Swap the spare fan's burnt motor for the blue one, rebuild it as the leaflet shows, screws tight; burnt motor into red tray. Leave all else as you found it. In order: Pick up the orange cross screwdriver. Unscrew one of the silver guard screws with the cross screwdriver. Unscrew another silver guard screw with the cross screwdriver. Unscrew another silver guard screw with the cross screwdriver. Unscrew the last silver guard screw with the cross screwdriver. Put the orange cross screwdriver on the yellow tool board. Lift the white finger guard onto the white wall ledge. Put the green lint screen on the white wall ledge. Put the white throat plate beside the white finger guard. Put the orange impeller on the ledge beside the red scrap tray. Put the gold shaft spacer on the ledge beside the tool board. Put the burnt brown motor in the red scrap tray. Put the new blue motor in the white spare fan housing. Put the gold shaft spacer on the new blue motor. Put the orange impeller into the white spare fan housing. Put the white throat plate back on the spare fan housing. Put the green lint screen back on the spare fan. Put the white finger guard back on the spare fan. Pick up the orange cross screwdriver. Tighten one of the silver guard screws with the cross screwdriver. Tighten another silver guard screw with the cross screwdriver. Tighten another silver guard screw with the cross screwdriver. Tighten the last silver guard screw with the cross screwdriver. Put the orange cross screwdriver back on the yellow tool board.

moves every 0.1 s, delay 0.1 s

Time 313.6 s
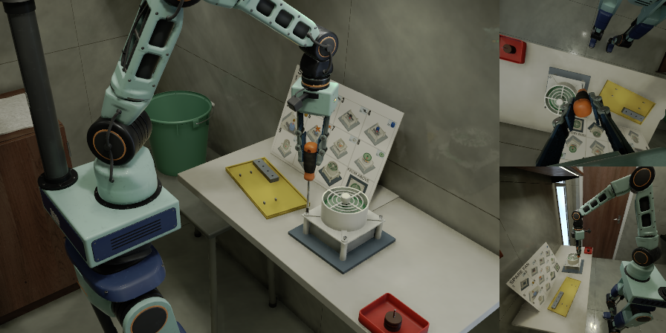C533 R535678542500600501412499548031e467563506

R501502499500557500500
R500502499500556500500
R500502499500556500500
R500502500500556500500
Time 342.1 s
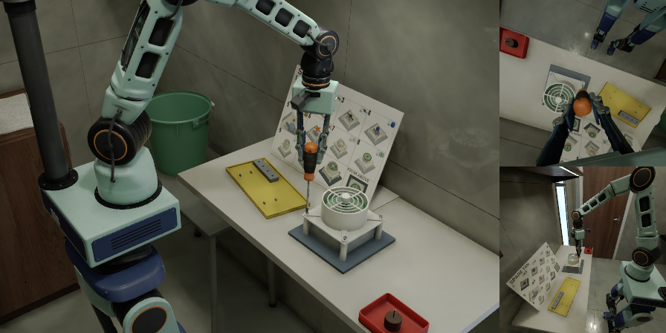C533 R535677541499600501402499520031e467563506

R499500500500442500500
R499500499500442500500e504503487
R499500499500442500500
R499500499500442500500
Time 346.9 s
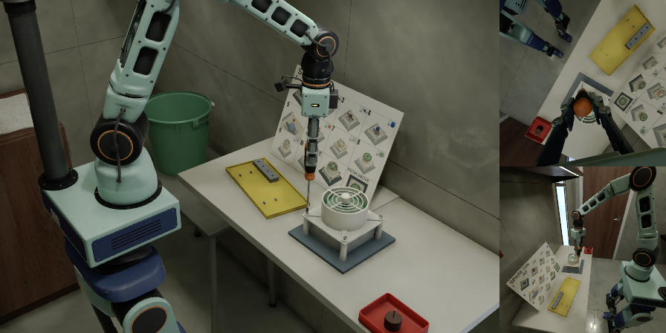C533 R535676541499600501509499600033e465562512

R509494485500444500500
R513497479500443500500e509504484
R517499474500442500500e511505481
R519499472499442500500e513507480
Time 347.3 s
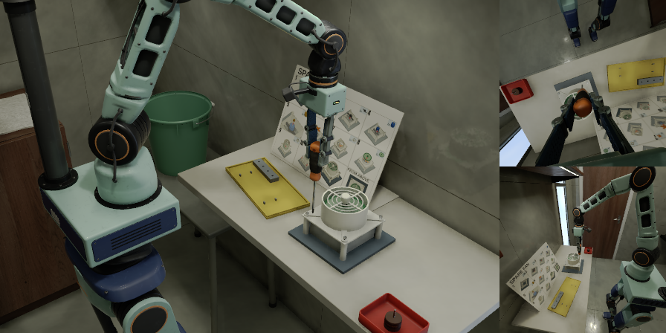C533 R539674535499600501435498576033e466563507

R521501472499442500500
R522502473500442500500
R522502476500441500500
R520502480500441499500
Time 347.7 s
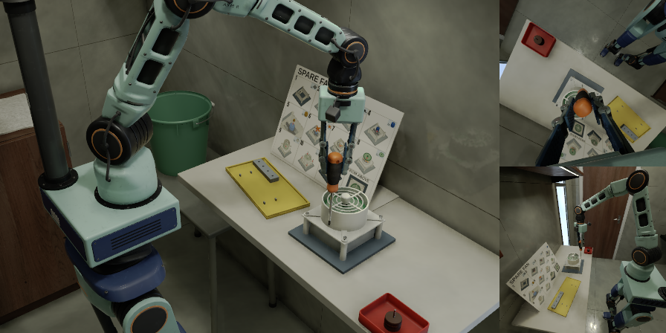C533 R548674523499600501400499498033e473567498

R514502486500442499500
R509502491500441499500
R504501495500441500500e505509480
R501501498500442500500e504509480
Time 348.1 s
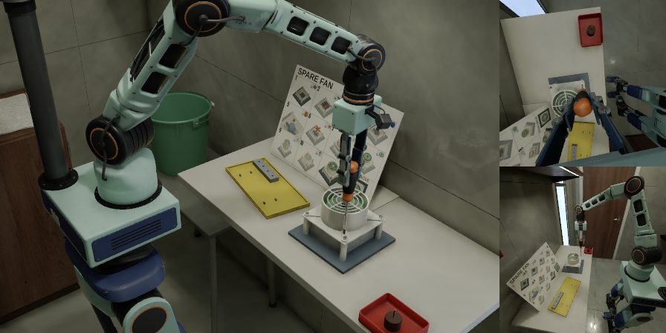C533 R555675516500600500439500421033e478572489

R500501499500442500500
R500501499500446500500e504510479
R500501499500466500500
hold
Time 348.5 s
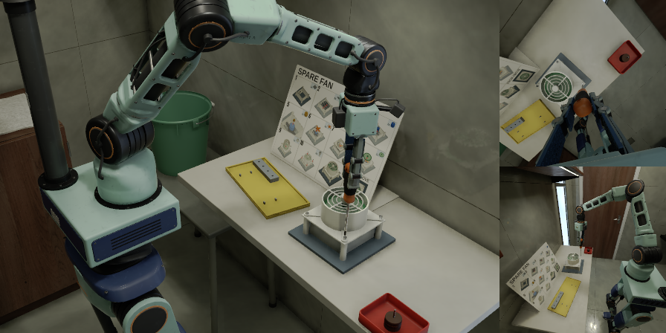C533 R555675515500600500521500402033e480576481

hold
R500499501500500500500
hold
hold
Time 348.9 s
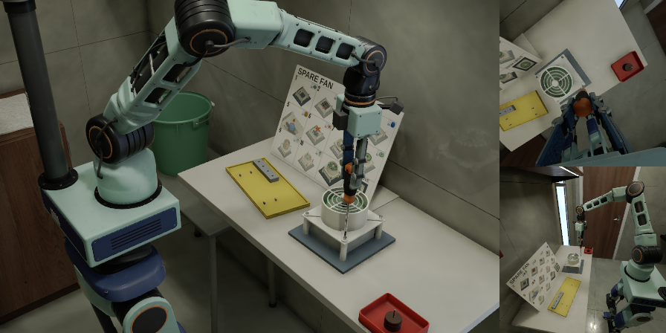C533 R555675515500600500531500405033e480576479

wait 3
R499502500e501503495
R499503501e502506493
R500504500e503506493
R500503500e503504494
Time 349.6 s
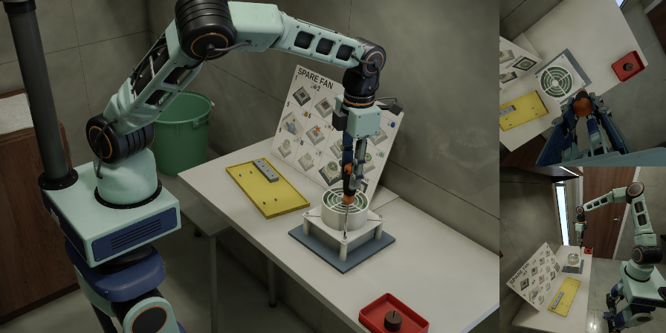C533 R555676515500600500531500405033e480578478

R500503500
hold
R500503500
hold
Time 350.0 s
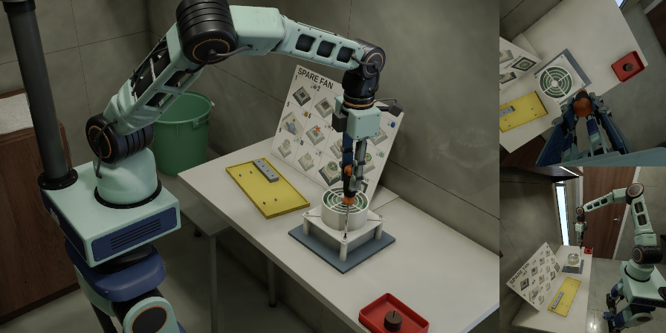C533 R555676515501600500531500405033e481578476

hold
R500500500
R500498499
R499497500
R499497502
R499499502
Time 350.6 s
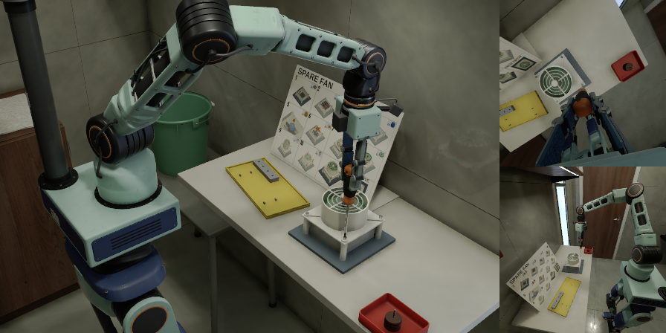C533 R555676515500600501531500405033e481578476

R500501501
R500502500
R500503500
R500503500
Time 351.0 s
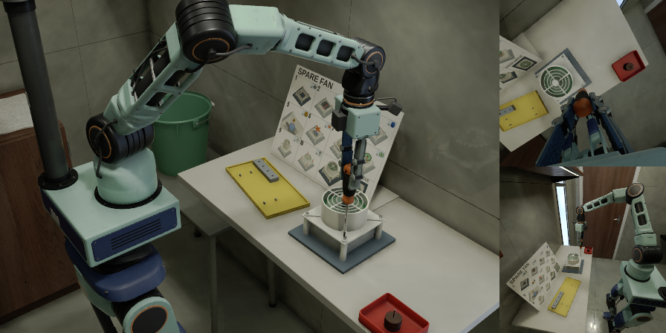C533 R555676516500600500531500405033e481578476

R500504500
hold
R500505500
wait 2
R500501500
R500498499
R501498499
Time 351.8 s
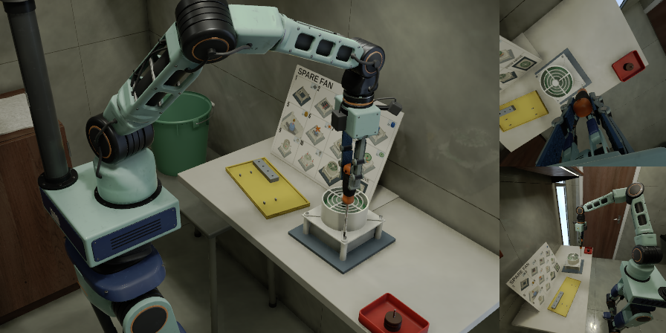C533 R555676516500600500531500405033e481578477

R502499498
hold
R500501499
R500502500
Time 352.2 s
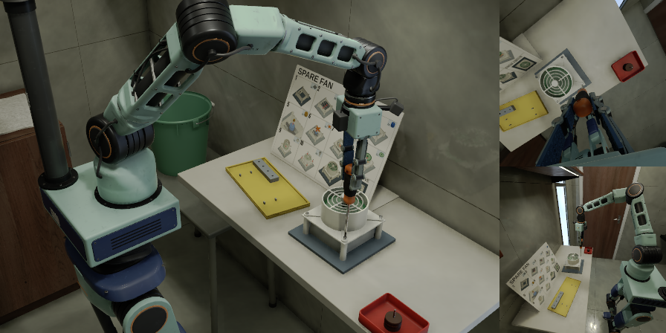C533 R555676515500600501531500405033e481578476

R500503500
R500503500
R500502500
hold
R500503500
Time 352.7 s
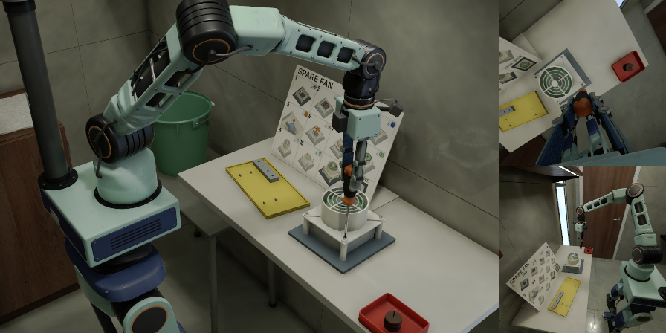C533 R555676515500600501531500405033e481579476

hold
hold
R500503500500524500500
R500504500500547500500
R500504501500555500500
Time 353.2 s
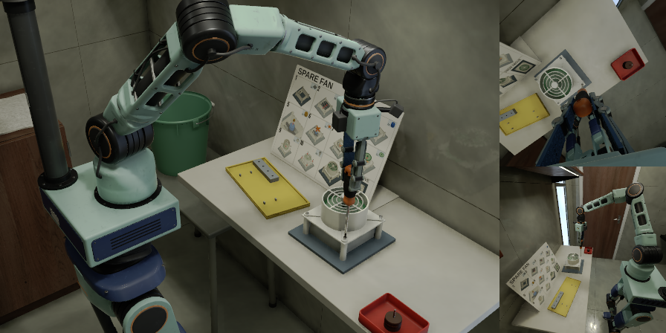C533 R555677515500600501517501401033e481578478

R500504501500557500500
R500504501500557500500
R500503501500557500500e499495515
R500503501500556500500
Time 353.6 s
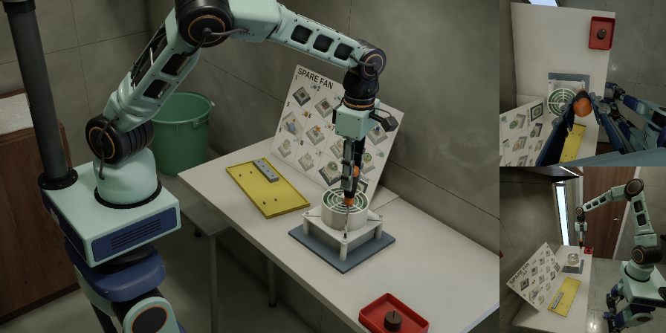C533 R555677516500600501437501422033e479573486

R500503501500557501500
R501503501500557501500
R500503501500556501500
R500503500500556500500
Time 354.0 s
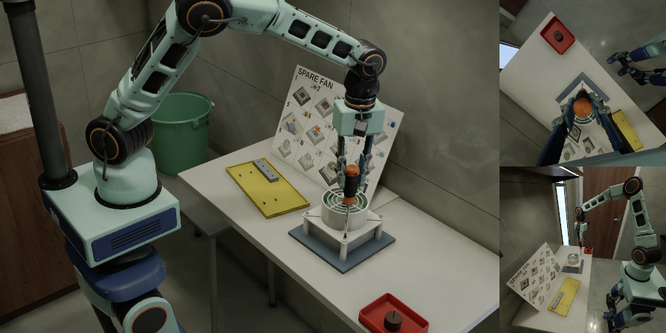C533 R556677516500600501400500496033e479571492

R500503500500557500500
R500503500500557501500
R500503500500557501500e501499510
R500503500500556501500
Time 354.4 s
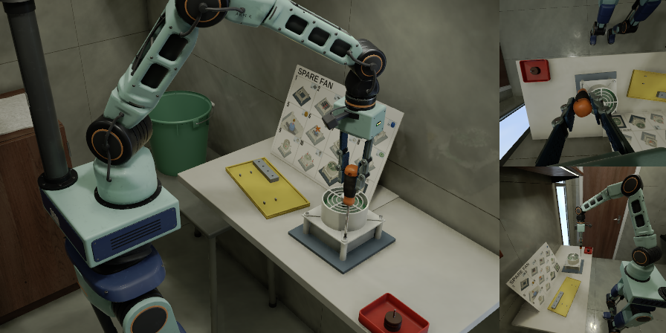C533 R556677516500600501432499573033e478570499

R500503500500556501500
R500503500500557501500
R499503500500557500500
R499503500500556500500
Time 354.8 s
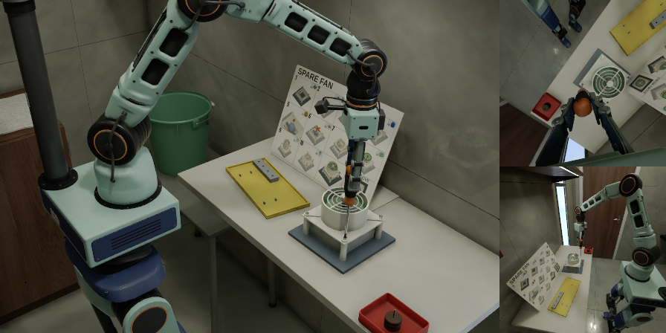C533 R556677516500600501510499599033e478569504

R500503500501556500500
R500503500501557500500
R500502500500552500500e500500507
R500499500500530500500
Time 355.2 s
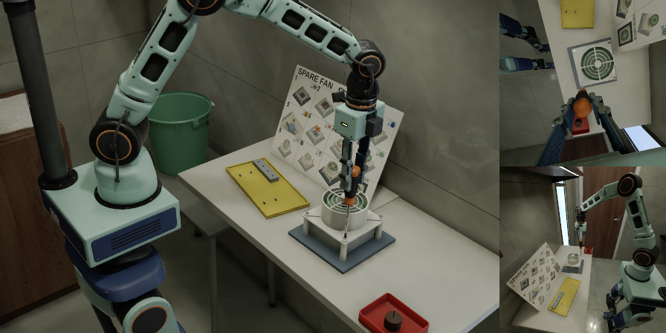C533 R556677515500600501582499558033e477568509

R500496500501502500500
R500495500501474500500
R500497501500454500500
R500500501500447500500
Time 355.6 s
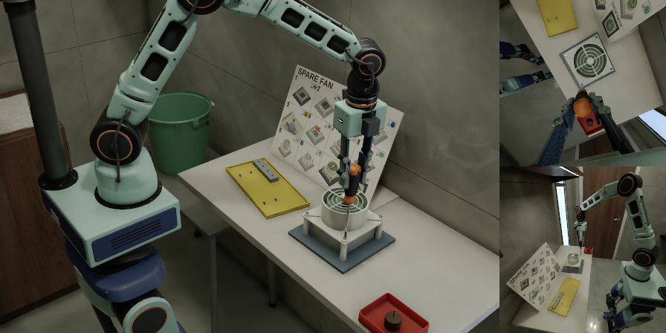C533 R556676515500600501586499551033e477568508

R500500501500445500500
R499500500500444500500
R499500501500445500500
R500500501500445500500e501502487
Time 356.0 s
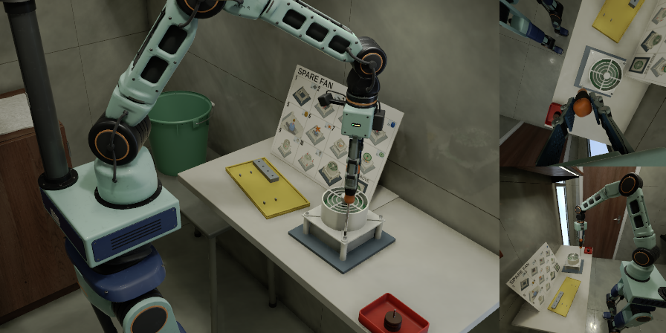C533 R556676516500600501521499598033e477569505

R500500501500445500500
R499500500500445500500
R499499500500445500500
R499500500500445500500
